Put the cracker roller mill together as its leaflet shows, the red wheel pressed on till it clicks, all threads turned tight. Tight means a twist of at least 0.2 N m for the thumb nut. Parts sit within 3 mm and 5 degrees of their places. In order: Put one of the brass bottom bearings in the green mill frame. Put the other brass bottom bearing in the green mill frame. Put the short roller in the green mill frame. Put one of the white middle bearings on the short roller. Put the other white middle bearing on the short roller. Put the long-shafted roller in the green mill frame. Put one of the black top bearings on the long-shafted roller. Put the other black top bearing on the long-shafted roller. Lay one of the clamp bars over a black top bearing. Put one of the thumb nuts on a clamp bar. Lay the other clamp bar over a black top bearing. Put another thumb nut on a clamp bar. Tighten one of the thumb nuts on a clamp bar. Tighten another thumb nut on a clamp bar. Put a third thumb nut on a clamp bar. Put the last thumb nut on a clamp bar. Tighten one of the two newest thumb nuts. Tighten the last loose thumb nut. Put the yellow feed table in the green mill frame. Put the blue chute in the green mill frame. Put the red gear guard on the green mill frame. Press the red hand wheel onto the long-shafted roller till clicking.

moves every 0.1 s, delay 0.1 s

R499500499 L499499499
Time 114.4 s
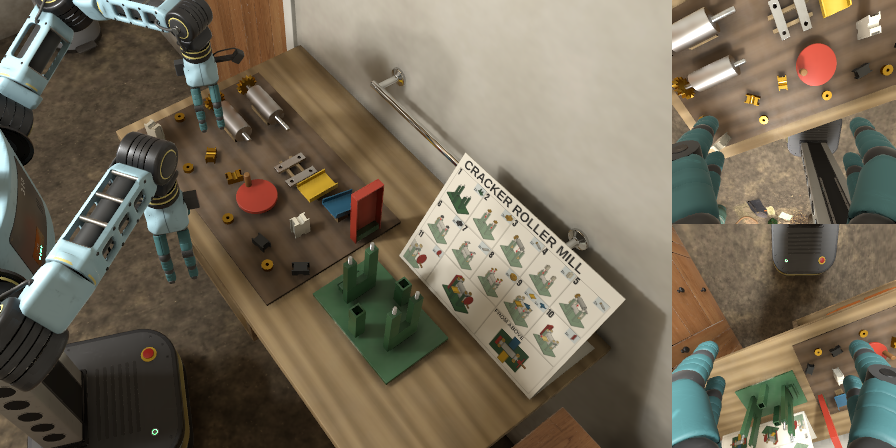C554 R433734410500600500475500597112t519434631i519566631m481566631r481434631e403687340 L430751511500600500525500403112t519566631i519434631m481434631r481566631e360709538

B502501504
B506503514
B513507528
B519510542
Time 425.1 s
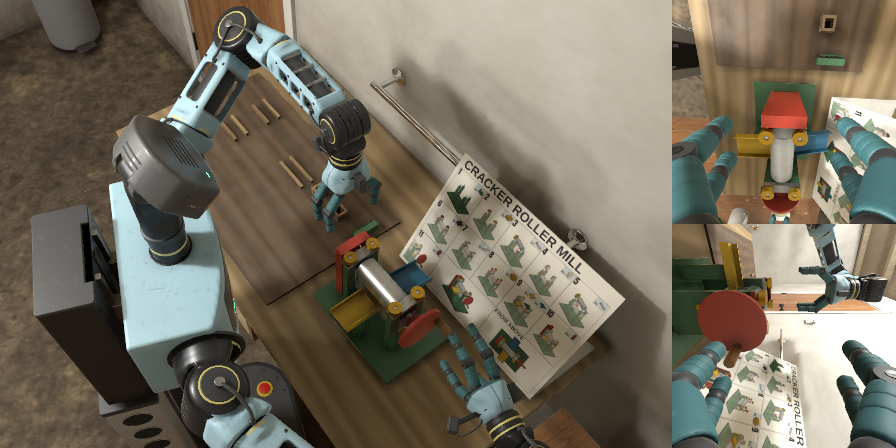C554 R556768378456499590500400499103t518441631i519560631m481559631r481441631e511746301 L505753444502600495578501563091t519554631i519447631m481447631r481553631e455703505

hold
hold
hold
hold
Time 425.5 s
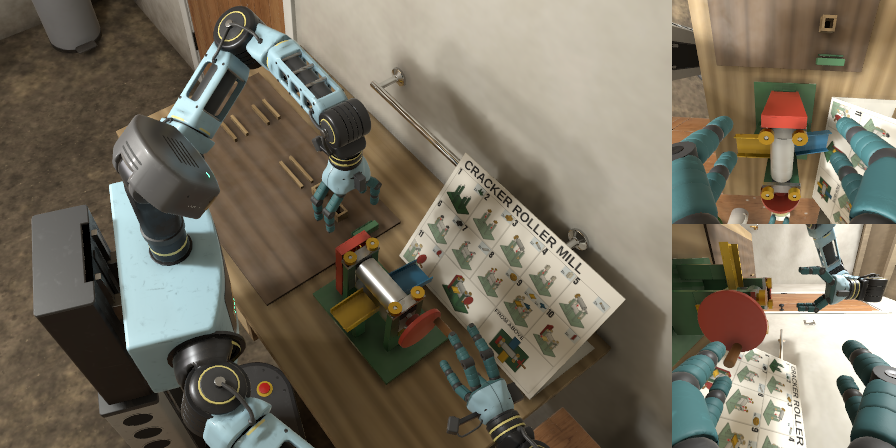C554 R556768378456499590500400499103t518441631i519560631m481559631r481441631e511746301 L505753444502600495578501563091t519554631i519447631m481447631r481553631e455703505

done
